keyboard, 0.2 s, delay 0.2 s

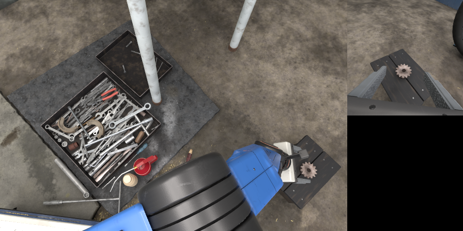R 475 893 101, 76 64 -2, -4 1 -100, 96. Camera 1167, -1 95 32, 100 1 0

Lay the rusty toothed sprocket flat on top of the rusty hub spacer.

-
